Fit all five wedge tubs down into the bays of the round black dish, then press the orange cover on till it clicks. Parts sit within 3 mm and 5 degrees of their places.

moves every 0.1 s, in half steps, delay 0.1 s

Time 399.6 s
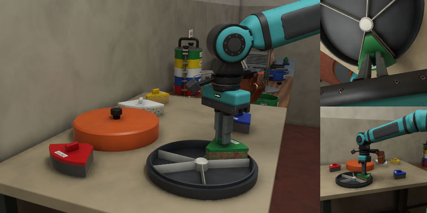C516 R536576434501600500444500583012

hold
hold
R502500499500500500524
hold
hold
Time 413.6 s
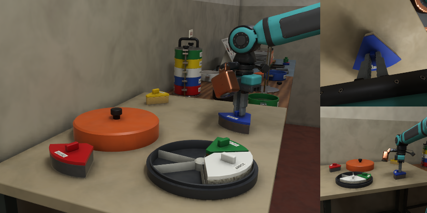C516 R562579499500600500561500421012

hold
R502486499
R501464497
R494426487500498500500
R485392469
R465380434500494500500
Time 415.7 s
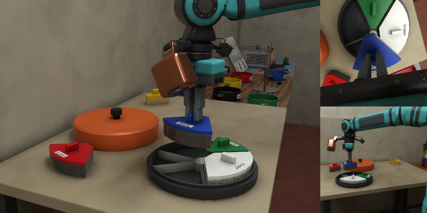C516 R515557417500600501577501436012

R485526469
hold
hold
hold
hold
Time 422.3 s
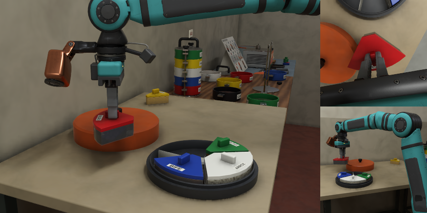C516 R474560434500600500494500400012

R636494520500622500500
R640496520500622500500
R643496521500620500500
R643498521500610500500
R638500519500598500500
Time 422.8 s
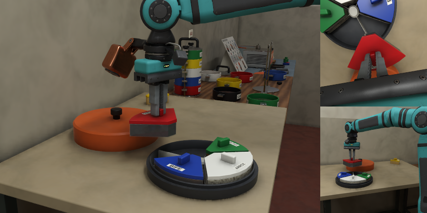C516 R500560438499600500423499436012

R609508516502570499500
R576512511502546499500
R539512506
hold
hold
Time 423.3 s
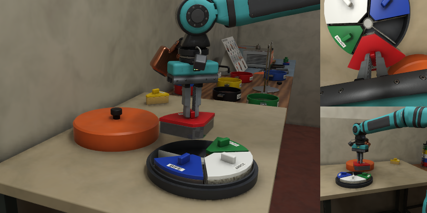C516 R517562440500600500404500471012

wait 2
R503506501
R503518501499502498500
R504536502
R504550502
R504556502
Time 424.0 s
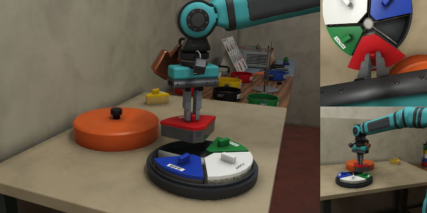C516 R518564440500600500404500472012

R503554501
R503546501
R503536501
R503524501
R503516501
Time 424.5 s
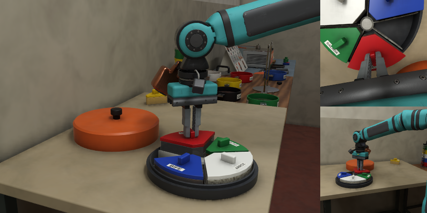C516 R518575440501600500404501472012

hold
hold
hold
R503500501500500500524
hold
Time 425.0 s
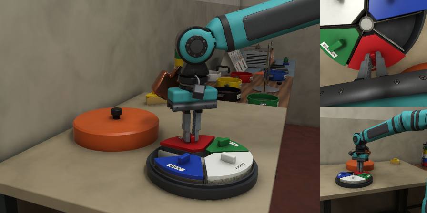C516 R518577440500600500404500472012

hold
hold
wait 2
R503482501
R502464506
R495444536500506500500
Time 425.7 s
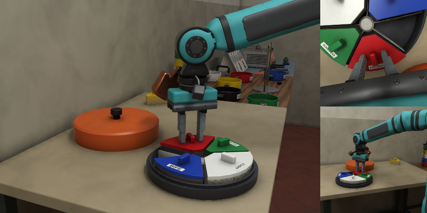C516 R518578440501600500404501472036

R488434574500514500500
R481442619500524500500
R475458648500532500500
R474476665500536500500
R473488674501540502500
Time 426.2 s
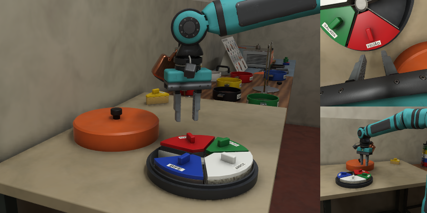C516 R515567455501600500402501482036

R472494676501544502500
R473496678503546501500
R471498679503548501500
R471498679502548499500
R471498679502550499500
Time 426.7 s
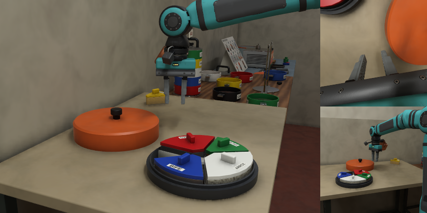C516 R509566488500600499401500511036

R471498679502550499500
R471500679503550501500
R471500679503548501500
R471500679503548501500
R470500677503546501500
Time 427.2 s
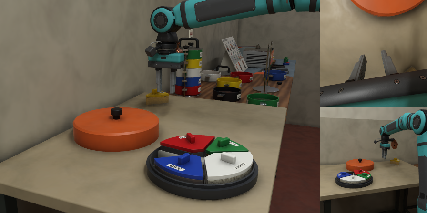C516 R503566522500600499410500543036

R470500677501544502500
R471502675500540500500
R472506669500534500500
R474510654502528499500
R482520613503520501500
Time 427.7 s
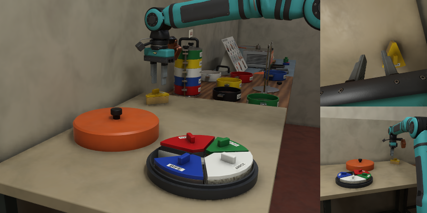C516 R497566556500600499425501567036

R490524570
R496520531
hold
R499504503
hold
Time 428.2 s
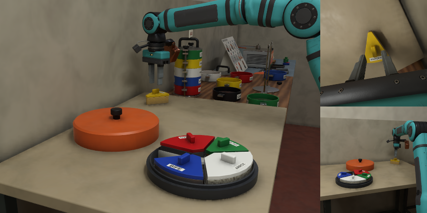C516 R495570572500600500431500573036

hold
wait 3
R500496496
hold
hold
hold
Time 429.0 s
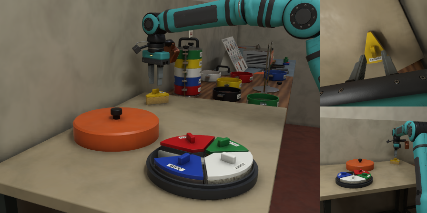C516 R495571572500600500431500573036

R501498497
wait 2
R501512497500502500500
R502528496499502498492
R502542496
R503544498499500498492
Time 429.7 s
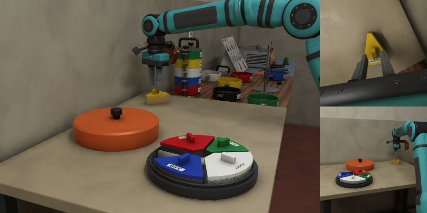C516 R495573571500600500432500573028

R502534499500500500500
R502522499500500500492
hold
R501504497500500500495
hold
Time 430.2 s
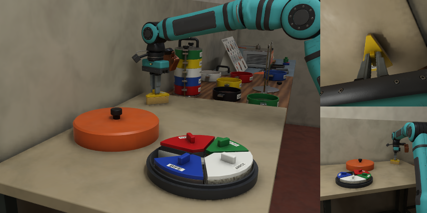C516 R495579571501600499432501573012

R501500497501500502495
hold
hold
R502500499500500500500
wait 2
R501484497
R500462496500498500500
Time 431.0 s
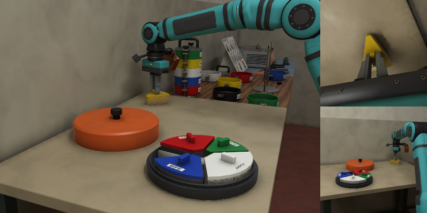C516 R495579571500600500432501573011

R501422483500488500500
R504390462500476500500
R507380422501460502500
R509392380501446502500
R513422345500434500500
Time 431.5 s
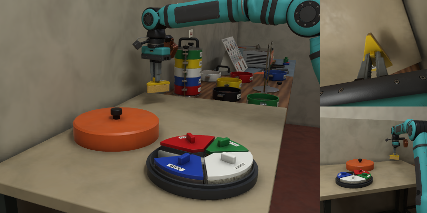C516 R495564565500600500423500564011

R515450325500426500500
R517474317500422500500
R516486312500418500500
R516494312500414500500
R516496312498410501500
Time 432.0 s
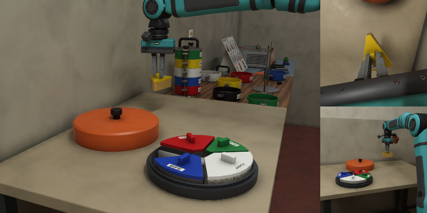C516 R498556531500600501402500518011

R515498315498408501500
R517498314497408499500
R517498314498408501500
R516498312500408500500
R516496312498410501500
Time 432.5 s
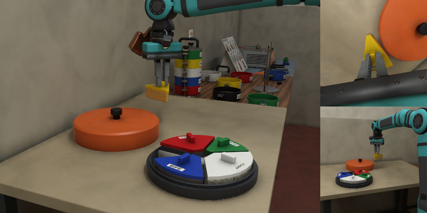C516 R501556496500600501409501458011

R516496312498412501500
R517498314497414499500
R517498314497418499500
R516500312497422499500
R514502313498428501500
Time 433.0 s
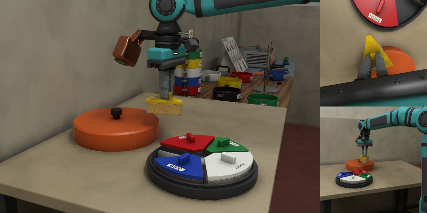C516 R503556460500600501448501415011

R515508322498436501500
R513516338498446501500
R512526381497462499500
R508534426
R505528466
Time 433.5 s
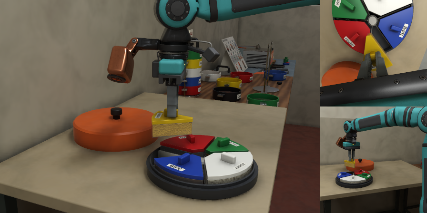C516 R506559429500600501484501401011

R501516487
hold
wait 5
R504496502
hold
hold
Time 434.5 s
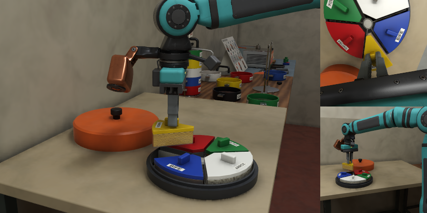C516 R506562426500600500485500401011

R504508502501498502500
R505520504502498503500
R505538504
R504550502
R503556501
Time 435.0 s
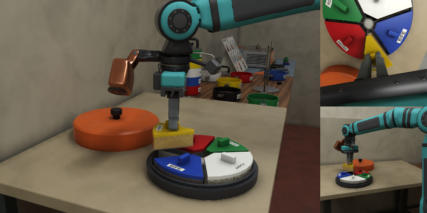C516 R506565426499600500486500401011

R503556501
R503546501
R503536501
R503524501
R503516501
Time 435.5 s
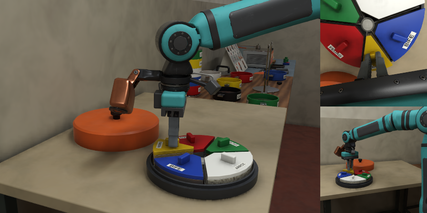C516 R507575426499600501486500401011

hold
R503502501
hold
hold
R503500501501500502525
hold
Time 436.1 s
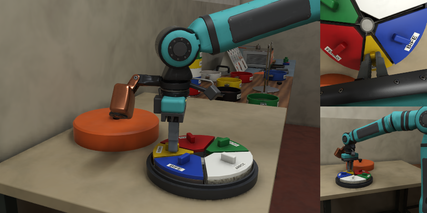C516 R507577426499600501486500401011

hold
hold
hold
hold
R501480502
R499460506
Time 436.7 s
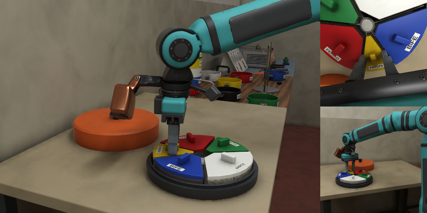C516 R507578426499600501486501401036

R484428527
R465408553499502498522
R436412593
R414432623499504498500
R398458645
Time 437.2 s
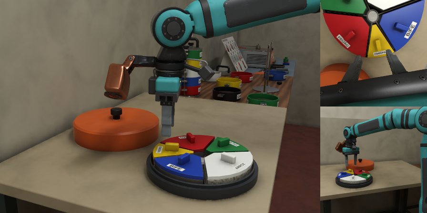C516 R502566433499600501486501401058

R393478656500504500500
R390490659
R390496659500504500500
R393504653
R402510640
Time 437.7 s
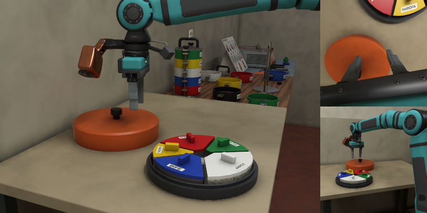C516 R481561461500600500484500401058

R427520605
R456526568
R481522533
hold
hold
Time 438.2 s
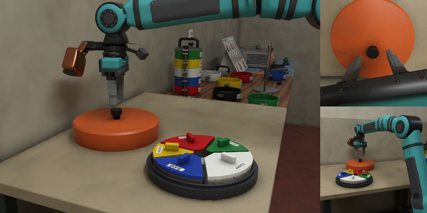C516 R467565481500600500483500402058

hold
R501498502
hold
R501500502
R503518501
R503540501
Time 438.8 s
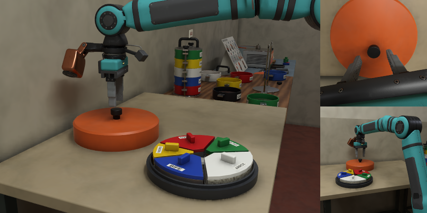C516 R467565481500600500483500402058

R503556501
R503558501500502500500
R503544501
R503528501
R503512501500500500500
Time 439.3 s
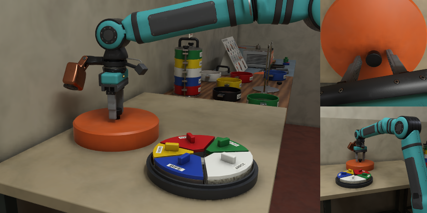C516 R467575481500600500482500402058

hold
hold
R503498501500500500460
R503498501500500500460
R503498501500500500460
R503496501500500500462
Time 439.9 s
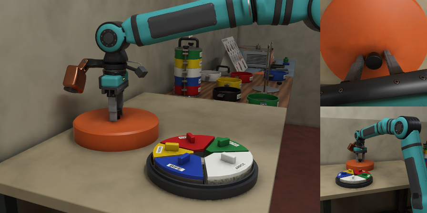C516 R467577481500600500482500402038

hold
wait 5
R503478501
R505456497
R516420485
R535394466
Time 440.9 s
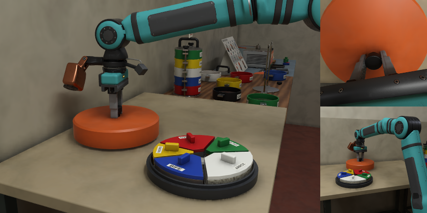C516 R467574481500600500482500402033

R565390435
R595404404
R618434380
R630460368
R636480364
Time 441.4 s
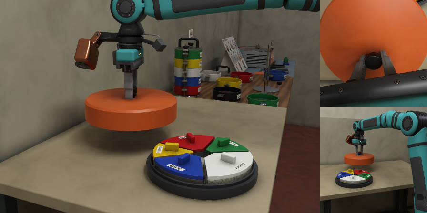C516 R482556466500600501482501402033

R637492361
R640496362
R637498361
R631500367
R622502378
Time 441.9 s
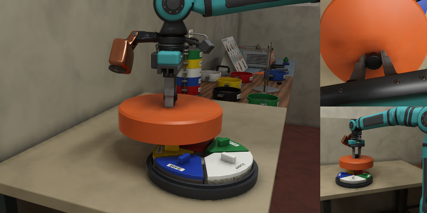C516 R508555439500600501482501402033

R593510408
R565514438
R535514469
hold
R507502496500498500500
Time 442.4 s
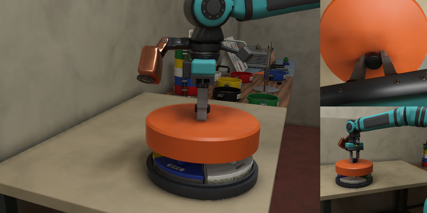C516 R522558424500600500482501402033

hold
hold
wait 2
R503506501
R503516501
R503532501
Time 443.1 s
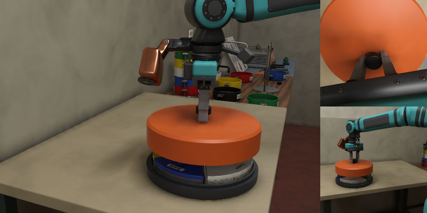C516 R523558424500600501483501401033

R501542502
R503548501
R501546502
R503538501
R503530501
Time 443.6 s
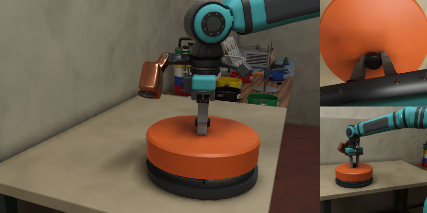C516 R522566424500600501483501401033

R503524501498500501500
R503520501
R503520501
R503520501
R503526501
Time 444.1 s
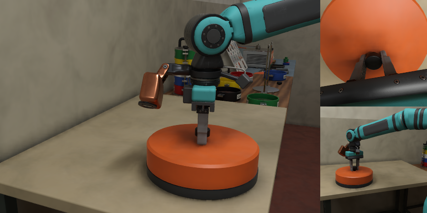C516 R523571424500600500483500401033

R501530502
hold
hold
hold
R501518502
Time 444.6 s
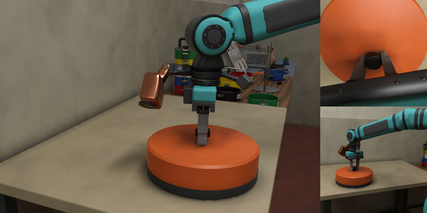C516 R523571424499600500483499401033

R501506502
R501498502
R501492502
hold
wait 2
R501492502500500500525
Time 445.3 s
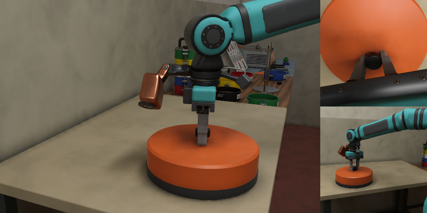C516 R523571424500600499483500401033

hold
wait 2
R503496501
R503482501
R503462501
R503430501
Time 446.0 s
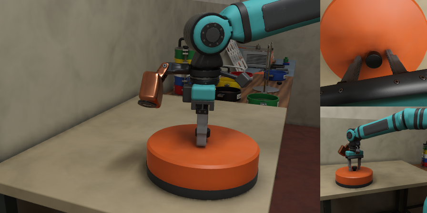C516 R523570424500600499483500401058

R503404501
R503384501
R503380501
R503396501
R503420501
